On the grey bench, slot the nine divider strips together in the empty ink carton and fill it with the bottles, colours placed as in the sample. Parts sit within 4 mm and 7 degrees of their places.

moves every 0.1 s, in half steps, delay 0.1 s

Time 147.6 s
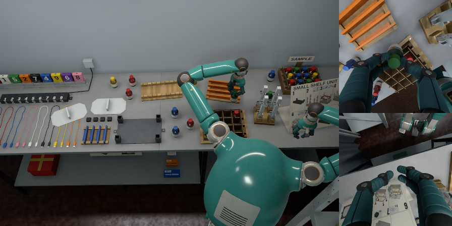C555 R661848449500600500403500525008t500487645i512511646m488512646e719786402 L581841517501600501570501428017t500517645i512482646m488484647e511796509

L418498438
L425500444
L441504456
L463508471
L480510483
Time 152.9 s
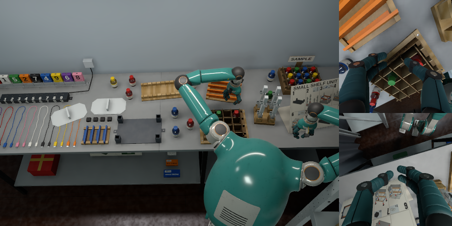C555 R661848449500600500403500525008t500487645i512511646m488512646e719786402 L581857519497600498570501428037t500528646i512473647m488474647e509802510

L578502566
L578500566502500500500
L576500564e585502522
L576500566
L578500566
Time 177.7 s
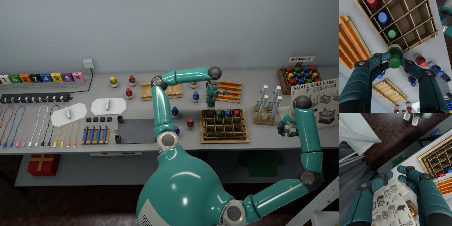C555 R627808428500600500418500558008t500487645i512511646m488512646e622778359 L548840506500600500441500419017t500517646i512483646m488483647e476801509

B482530459
B484527464
B486522469
B489518475
B492513482
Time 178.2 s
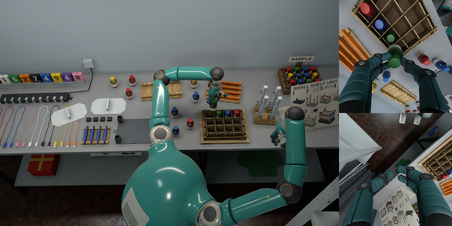C555 R616808416500600500428500569008t500487645i512511646m488512646e601778348 L550841504500600500430500429017t500517646i512483646m488483647e480801518

B495507489
hold
hold
hold
hold
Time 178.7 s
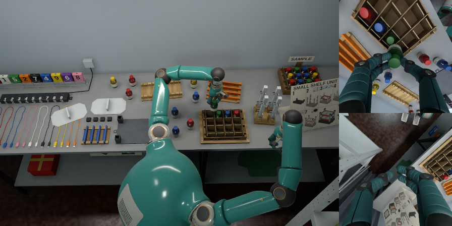C555 R614808412500600500430500572008t500487645i512511646m488512646e596778346 L551840503500600500427500432017t500517646i512483646m488483647e481801520

hold
hold
hold
L510500484
L525500467
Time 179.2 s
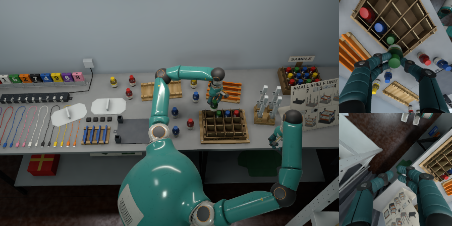C555 R614808413500600500430500572008t500487645i512511646m488512646e596778346 L551840503500600500427500432017t500517646i512483646m488483647e481801520

L537498449500498500500
L548498437
L552498429500498500500
L554500425e571490476
L550502431500498498500
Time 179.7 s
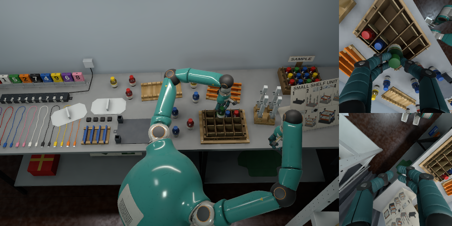C555 R614808413500600500430500572008t500487645i512511646m488512646e596778346 L562840489500600500428500431017t500517646i512483646m488483647e495800518

L542504443
L527508461
L517510478500500500500
L506506492
L502502498
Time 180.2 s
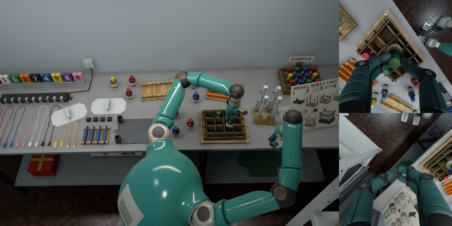C555 R614808413500600500430500572008t500487645i512511646m488512646e596778346 L571842476500600500429500430017t500517646i512483646m488483647e508800512

hold
hold
hold
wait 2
L500514496500500502500
L500528492
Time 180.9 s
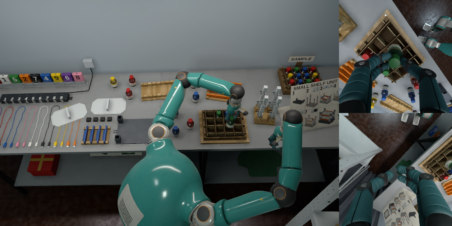C555 R614808413500600500430500572008t500487645i512511646m488512646e596778346 L572843476500600500429500430017t500517646i512483646m488483647e509800512

L500528494502500502500
L500522498
L500520500
L498522502
L498528500
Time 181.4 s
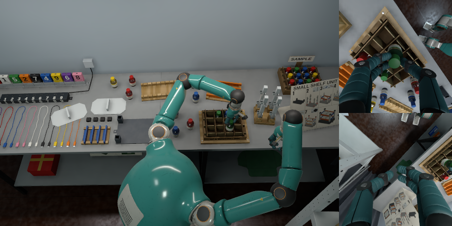C555 R614808413500600500430500572008t500487645i512511646m488512646e596778346 L572850475499600501429500430017t500517646i512483646m488483647e510803513

L500536500
L500540500e498510504
L500538500
L500534500
L500532500
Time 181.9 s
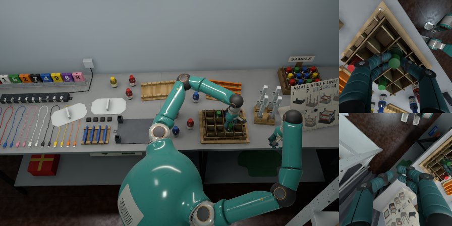C555 R614808413500600500430500572008t500487645i512511646m488512646e596778346 L572860475499600501429500430017t500517646i512483646m488483647e509806514

L500524500
L500518500
hold
Lt500489496i500507498m500509497
hold
hold
L500500500
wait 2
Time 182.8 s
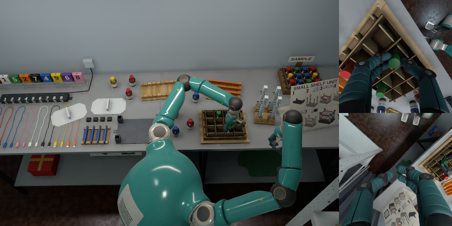C555 R614808413500600500430500572008t500487645i512511646m488512646e596778346 L572865475499600501429500430017t500517646i512483646m488483647e510809514

hold
L500500500
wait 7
Lt500491497i500506498m500507498
Lt500497499i500502499m500503499
Lt500501500i500499500m500499500
Lt500502500i500498500m500498500
Lt500503500i500497500m500497500
Lt500504500i500496500m500496500
Lt500509500i500492500m500492500
Lt500507500i500494500m500494500
hold
hold
L500498500
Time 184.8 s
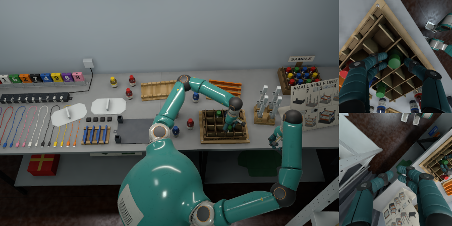C555 R614808413500600500430500572008t500487645i512511646m488512646e596778346 L572865475499600501429500430036t500527646i512474646m488474647e510809514

L494482504
L484466508
L455464521
L427470534
L409482544498500500500
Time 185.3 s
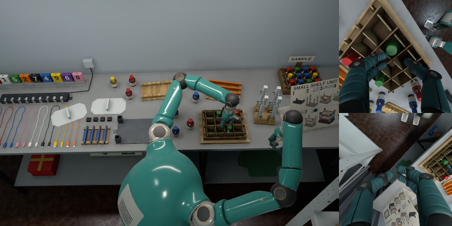C555 R614808412500600500430500572008t500487645i512511646m488512646e596778346 L565858478499600501429500430036t500527646i512474646m488474647e504806516

L403494545
L401498545
L401498545
L403498547
L401500547
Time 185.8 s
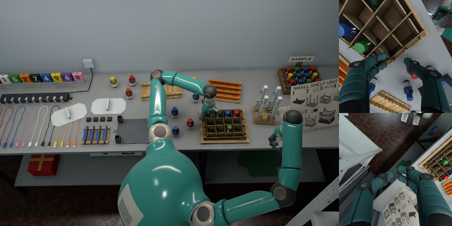C555 R614808413500600500430500572008t500487645i512511646m488512646e596778346 L537857490500600501429500430036t500527646i512474646m488474647e474804522

L401500547500500500500
L401500545
L401500545e383492451
L403500547498500500500e389500443
L409500544e404502441
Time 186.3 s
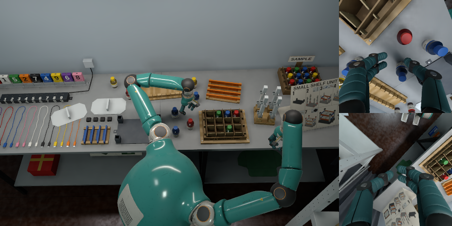C555 R614808412500600500430500572008t500487645i512511646m488512646e596778346 L510857503500600500429500430036t500527646i512474646m488474647e439801512

L415500540e423504444
L437500530
L459500519
L482498510
L494500504
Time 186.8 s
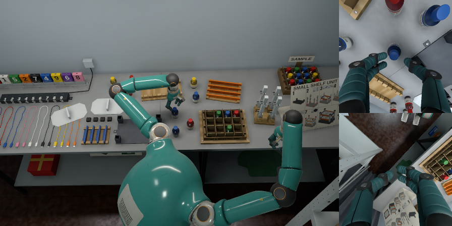C555 R614808412500600500430500572008t500487645i512511646m488512646e596778346 L493857511500600500429500430036t500527646i512474646m488474647e420802499

hold
hold
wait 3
L504512502
L508524504
L506532502
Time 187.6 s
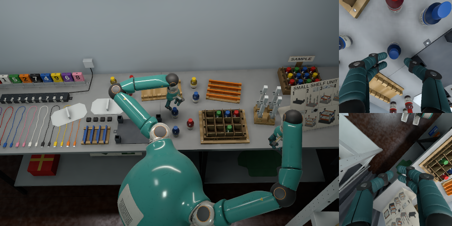C555 R614808412500600500430500572008t500487645i512511646m488512646e596778346 L493858511500600500429500430036t500527646i512474646m488474647e420802498

L502534500
L500530500
L500524500
hold
L500504500
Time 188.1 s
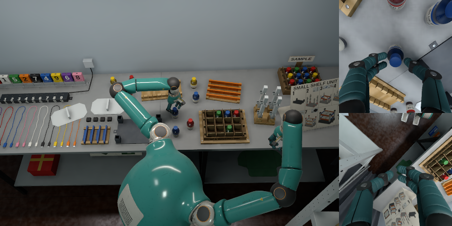C555 R614808413500600500430500572008t500487645i512511646m488512646e596778346 L494866512500600500429500430036t500527646i512474646m488474647e421801499

hold
hold
Lt500494499i500504500m500505499
Li500505500
Lt500494500m500505500
Lt500495500i500505500m500504500
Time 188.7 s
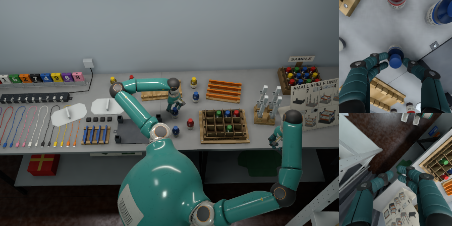C555 R614808413500600500430500572008t500487645i512511646m488512646e596778346 L494867512500600500429500430028t500523645i512477646m488477646e421801499

Lt500495500i500505500m500504500
Lt500495500m500505500
Lt500501500i500505500m500504500
Li500499500m500504500
Lm500505500
